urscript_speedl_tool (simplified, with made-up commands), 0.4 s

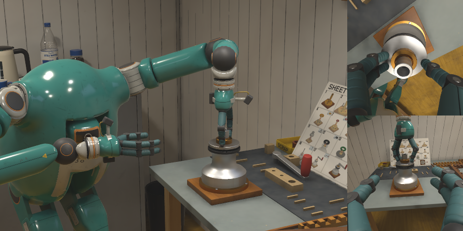R -77 470 1453, 94 1 35, 35 -1 -94, 95, tips 0 -57 146, 12 56 146, -12 55 146. L 140 488 1535, 0 100 1, -21 1 -98, 58, tips 0 38 146, 12 -37 147, -12 -38 147. Base. Camera 659, 0 26 96, 100 2 0

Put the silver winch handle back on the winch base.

right: speedl(in_tool([0.000, 0.000, 0.000, 0.00, 0.00, 0.00]), a=5)
right: rq_move(61)
right: set_thumb([0.000, 0.000, 0.000])
right: set_index([0.000, 0.000, 0.000])
right: set_middle([0.000, 0.000, 0.000])
left: speedl(in_tool([0.006, -0.007, -0.102, 0.00, 0.00, 0.31]), a=5)
left: rq_move(138)
left: set_thumb([0.000, 0.000, 0.000])
left: set_index([0.000, 0.000, 0.000])
left: set_middle([0.000, 0.002, 0.000])
set_base([0.000, 0.000, 0.000])
